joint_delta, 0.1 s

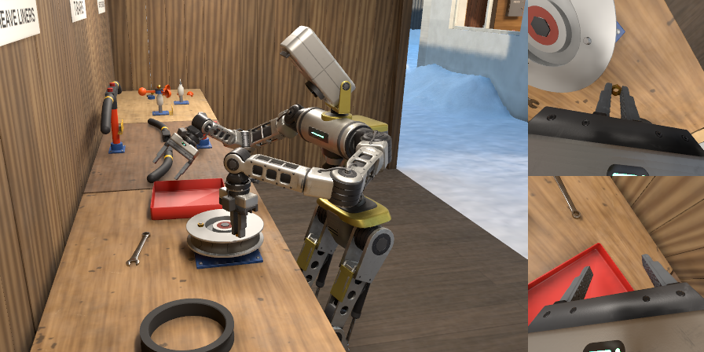R joints 35 54 -19 111 -132 78 -25, 541 -328 170, 71 5 -71, 59 -60 54, 88. L joints 83 39 -76 88 -95 99 64, 498 198 136, 0 -1 -100, -28 96 0, 16. Torso joints 420. Base. Camera 1026 1362 753, -44 -84 -33, -89 46 0

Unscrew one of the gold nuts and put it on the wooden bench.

L497519492446490482174492 B500500500
